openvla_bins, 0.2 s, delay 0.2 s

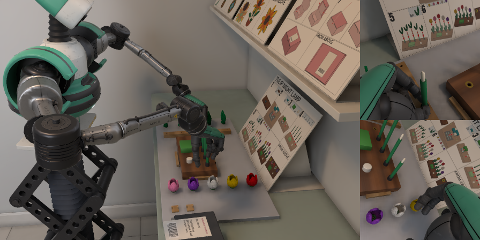R 73 114 1142, 2 92 40, 65 -32 69, 47, tips 15 16 125, 24 77 125, 6 78 126, -10 40 66, -21 39 59. L 74 22 1599, -2 99 -13, -100 -1 9, 0, tips 15 -36 124, 16 -56 125, 6 -44 73, -10 -41 65, -22 -39 58. Base. Camera 723, -2 -91 -40

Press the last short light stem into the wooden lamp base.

128 128 128 128 128 128 125 128 128 128 128 128 128 128 128 128 128 128 128 128 128 128 128 118 122 128 128 128 0 128 128 128 128 128 128 128 128 127 128 128 127 128 128 127 128 128 128
